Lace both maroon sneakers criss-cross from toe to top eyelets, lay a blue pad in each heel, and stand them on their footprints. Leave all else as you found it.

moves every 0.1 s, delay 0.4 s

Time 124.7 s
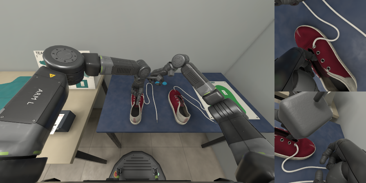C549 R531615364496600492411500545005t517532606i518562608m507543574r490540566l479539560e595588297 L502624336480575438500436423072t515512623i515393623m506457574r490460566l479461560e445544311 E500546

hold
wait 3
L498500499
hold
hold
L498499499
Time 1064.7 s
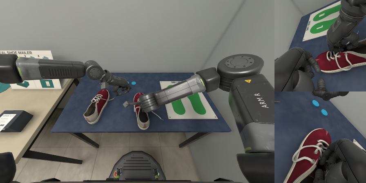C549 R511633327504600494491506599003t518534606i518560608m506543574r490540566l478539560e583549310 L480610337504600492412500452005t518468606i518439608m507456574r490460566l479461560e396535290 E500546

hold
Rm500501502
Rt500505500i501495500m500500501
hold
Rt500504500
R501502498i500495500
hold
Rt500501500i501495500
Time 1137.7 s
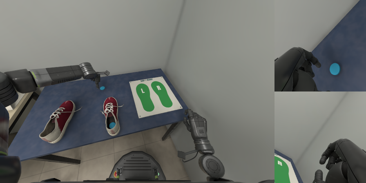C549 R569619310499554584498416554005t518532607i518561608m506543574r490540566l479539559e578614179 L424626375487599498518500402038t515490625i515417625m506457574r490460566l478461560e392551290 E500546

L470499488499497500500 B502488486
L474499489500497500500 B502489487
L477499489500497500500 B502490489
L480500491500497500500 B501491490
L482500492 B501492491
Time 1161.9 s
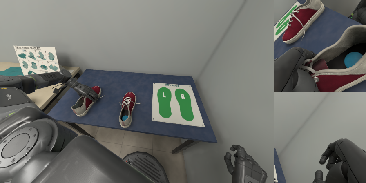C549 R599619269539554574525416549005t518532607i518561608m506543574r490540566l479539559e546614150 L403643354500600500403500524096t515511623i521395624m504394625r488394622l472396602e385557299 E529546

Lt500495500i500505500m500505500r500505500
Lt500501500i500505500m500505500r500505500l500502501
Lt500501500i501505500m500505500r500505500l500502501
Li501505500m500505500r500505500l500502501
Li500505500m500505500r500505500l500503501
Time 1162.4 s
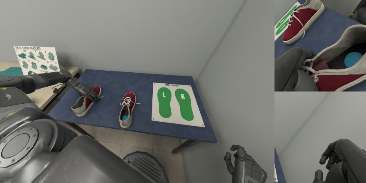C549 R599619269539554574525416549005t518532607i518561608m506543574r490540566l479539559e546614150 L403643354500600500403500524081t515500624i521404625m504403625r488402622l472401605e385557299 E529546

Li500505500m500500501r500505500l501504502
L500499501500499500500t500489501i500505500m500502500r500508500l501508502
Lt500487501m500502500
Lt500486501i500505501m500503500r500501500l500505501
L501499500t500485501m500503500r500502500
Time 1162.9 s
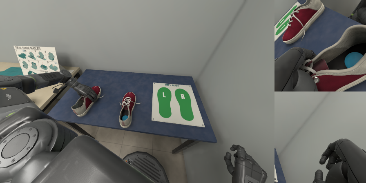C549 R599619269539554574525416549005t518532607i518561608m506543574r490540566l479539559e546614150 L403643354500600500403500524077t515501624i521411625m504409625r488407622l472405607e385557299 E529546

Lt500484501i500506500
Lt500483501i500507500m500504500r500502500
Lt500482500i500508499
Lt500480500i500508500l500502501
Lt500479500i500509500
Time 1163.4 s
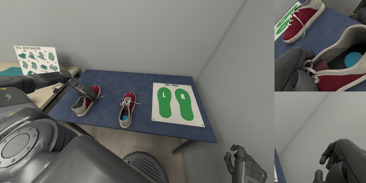C549 R599619269539554574525416549005t518532607i518561608m506543574r490540566l479539559e546614150 L402643354500600500403500523074t516500624i521412626m504410625r488409621l473412609e385557299 E529546

L501498500t500478500i500510500m500505499r500503500
L501489500
L502477500t500476499i500511500m500506499l500501500
L507461501
L511450500t499474499i500513500m500506500
L515444500t499473499m500507500r500504500l500502501
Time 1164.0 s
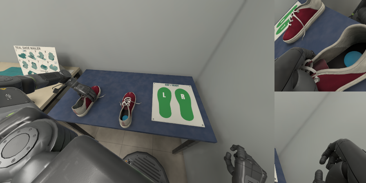C549 R599619269539554574525416549005t518532607i518561608m506543574r490540566l479539559e546614150 L402643354500600500403500523073t516499625i521412625m504410626r487409621l472412609e385557299 E529546

L516442500t499472498i499515499
L517442500t499470498m500508499
L520442499t499469497i500516499l500501500
L528449497
L538456495t500467497i500517499m501509499
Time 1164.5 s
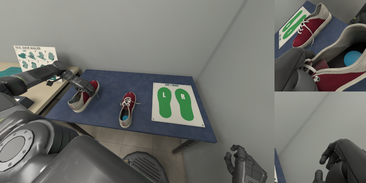C549 R600619269539554574525416548005t518532607i518561608m506543574r490540566l479539559e546614150 L406625354500600501403500523073t517498625i521412625m504410625r487409621l472411609e381557291 E529546

L548471493t500465496i500518499r500505500l501502500
L554485491
L559494489500499500500
L560497489
L560498489m500510499l500503501
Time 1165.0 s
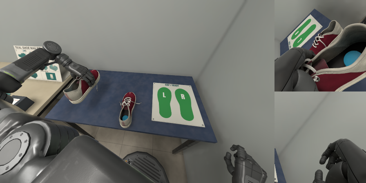C549 R600619269539554574525416549005t518532607i518561608m506543574r490540566l479539559e546614150 L418599353500600501403500523072t517498625i521412625m504410625r487409621l472411609e380556289 E529546

L560498489500499499500
L559498489
L560499489
L559498489e518493528
Re502498498 L559498489500499500500e521490529
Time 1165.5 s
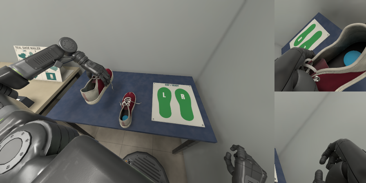C549 R599619269539554574525416549005t518532607i518561608m506543574r490540566l479539559e546614150 L445595349499600501403499523072t518498625i521412625m504410625r487409621l472412609e382555294 E529546

L559498489e525489530
L559498489e529490531
L559498489500499499500e533490531
L559498489e536489531
L559498489e540489530
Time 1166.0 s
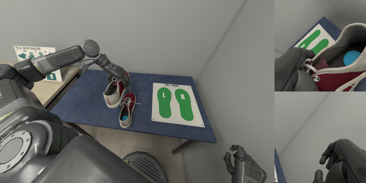C549 R599620269539554574524416549005t518532607i518561608m506543574r490540566l479539559e547614149 L475596343500600500402499521072t518498625i521412625m504410625r487409621l472412609e391552307 E529546

L560498489500499499500e545489529
L559498490e548489526
L559498489500499500500e550489523
L559498489e553490520
L559498489e554491516
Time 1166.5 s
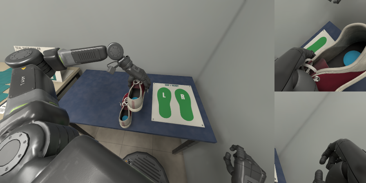C549 R599620269539554574525416549005t518532607i518561608m506543574r490540566l479539559e546614150 L504595338500600500402500520072t518498625i521412625m504410625r487409621l472412609e407546323 E529546

L559498489501499499500e555492512
L558498489e556492508
L558499489e557494504
L557500490500499500500e557496501
L554505492e554502498
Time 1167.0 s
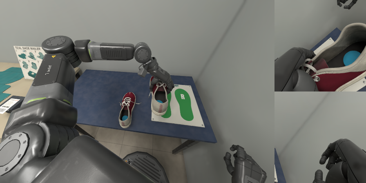C549 R599620269539554574525416549005t518532607i518561608m506543574r490540566l479539559e545614150 L533595333499600500402499519072t518498625i521412625m504410625r487409621l472412609e433541335 E529546

L550512495e550507496
L542521498e543512495
L536528501
L530532504
L527533505
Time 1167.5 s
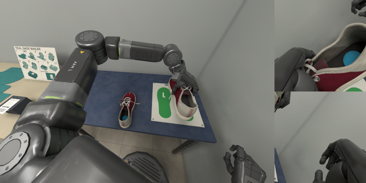C549 R599620269539554574525416549005t518532607i518561608m506543574r490540566l479539559e545614150 L561596328499600500402499517072t518498625i521412625m504410625r487409621l472412609e461539337 E529546

L524533507
L522532509
L517530514
L511527519e515522493
Re501500500 L506526523e511520493
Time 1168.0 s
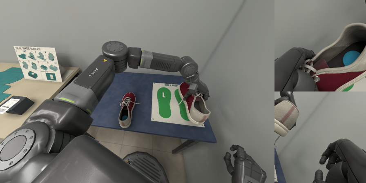C549 R599620269539555574525416549005t518532607i518561608m506543574r490540566l479539559e545614150 L579610328499600500402499517072t518498625i521412625m504410625r487409621l472412609e480549335 E529546

L503524524
L503522524
L503522523
L503520522
L502518520
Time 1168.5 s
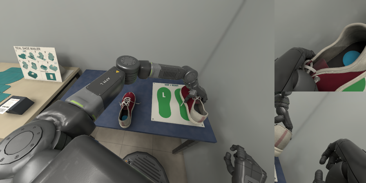C549 R599620269539554574525416548005t518532607i518561608m506543574r490540566l479539559e544614150 L587626336499600500402499517072t518498625i521412625m504410625r487409621l472412609e489561331 E529546

L501511512
hold
hold
hold
hold
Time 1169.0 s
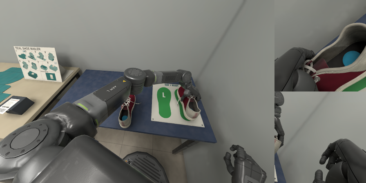C549 R599620269539555574525416549005t518532607i518561608m506543574r490540566l479539559e545614150 L589637347500600500402500517072t518498625i521412625m504410625r487409621l472412609e496572325 E529546

hold
hold
L497498500
hold
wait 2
L499500502
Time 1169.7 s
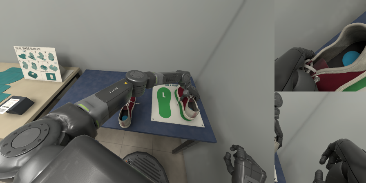C549 R599620269539555574525416549005t518532607i518561608m506543574r490540566l479539559e545614150 L589639348500600500402500517072t518498625i521412625m504410625r487409621l472412609e498573324 E529546

L498502503
L498504503500499500500
L498504503
L498504503
L498504503501500499500
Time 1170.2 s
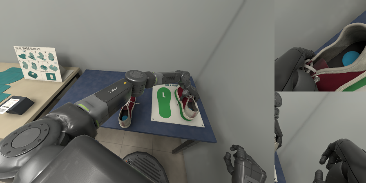C549 R599620269539554574525416549005t518532607i518561608m506543574r490540566l479539559e545614150 L588639349500600500401500517072t518498625i521412625m504410625r487409621l472412609e497573324 E529546

hold
hold
hold
L499499500l500502500
Lt498476500i500510501m500503500r501500501l500497499
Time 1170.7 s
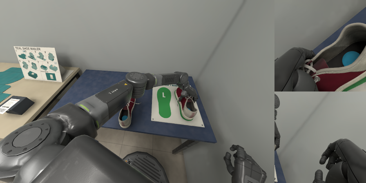C549 R599620269539555574525416549005t518532607i518561608m506543574r490540566l479539559e545614150 L588642350500600501401500516072t518498625i521412625m504410625r487409621l472412609e497575324 E529546

Lt497498502i500495502m500492501r501494501l500494498
Lt497512499i500484499m500487500r500485500l500489496
Lt497516497i500485498m501486499r500486499l501489495
L500500501t499515496i500488497r500491499l500492496
Lt500507498i500496499m500496500l500495498
Lt500501500
hold
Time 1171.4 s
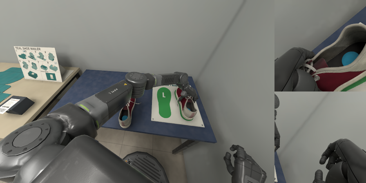C549 R599620269539554574525416549005t518532607i518561608m506543574r490540566l479539559e545614150 L588642350500600501401500516087t516503625i521401626m504400626r488399622l472404606e497575324 E529546

Ll500499499
hold
hold
L499497500l500501501
L499484500
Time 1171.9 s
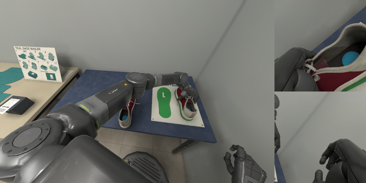C549 R599620269539554574525416549005t518532607i518561608m506543574r490540566l479539559e545614150 L588642350500600501401500516096t515512623i521394624m504394626r488393621l472397603e497575324 E529546

L499468501l500501501
L499454501499500500500l500499499e492471511
Re500500500 L497448500e490466512
L485450499
L470459496
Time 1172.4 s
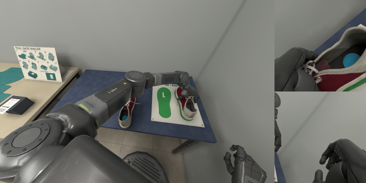C549 R599620269539554574525416549005t518532607i518561608m506543574r490540566l479539559e545614150 L588638350500600501401500517096t515512623i521394624m504394626r488393621l472397603e496574324 E529546

L455471495
L448482493
L444489493e442484515
L444493493499499501500
L443496494
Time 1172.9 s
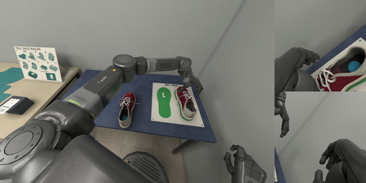C549 R599620269539554574525416548005t518532607i518561608m506543574r490540566l479539559e545614150 L580616349500600501401500517096t515512623i521394624m504394626r488393621l473399604e486559332 E529546

L443500494499498501500
L442502494499498500500
L443503494500498500500e445497494
Re500500500 L444504495500498500500e446497490
L444503495499498501500e446499486
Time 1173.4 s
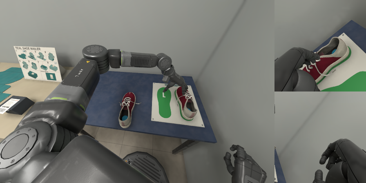C549 R599620269539554574525416549005t518532607i518561608m506543574r490540566l479539559e545614150 L553612345500600501401500515096t515512623i521394624m504394626r488393621l473399604e457552339 E529546

L443504495499498501500e446502482
L445504494500498501500e446503478
L444503495500498500500e448504474
L444503495499498500500e450504470
L444503495499498501500
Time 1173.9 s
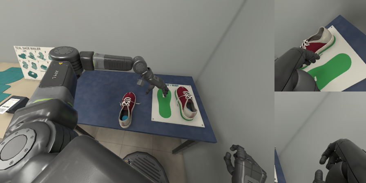C549 R599619269539554574525416549005t518532607i518561608m506543574r490540566l479539559e546614149 L525613341501600500401500511096t515512623i521394624m504394626r488393621l473399604e429551334 E529546

L446503494499498501500
L450503495500498501500
L457502496500498501500
L470502498
L482501498
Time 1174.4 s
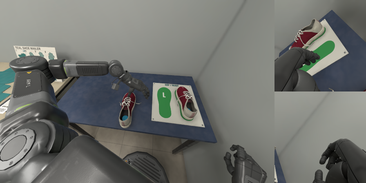C549 R599619269539554574525416548005t518532607i518561608m506543574r490540566l479539559e546614150 L497615338501600500400501508096t515512623i521394624m504394626r488393621l473399604e403552320 E529546

L493500500
hold
hold
hold
hold
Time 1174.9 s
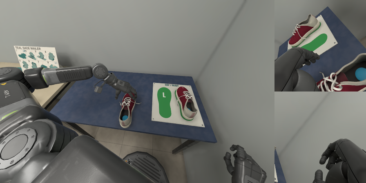C549 R599619269539554574525416549005t518532607i518561608m506543574r490540566l479539559e546614150 L480616336500600500400500505096t515512623i521394624m504394626r488393621l473399604e389555305 E529546

L502500501
L503500501
hold
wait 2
L501515500
L501530500
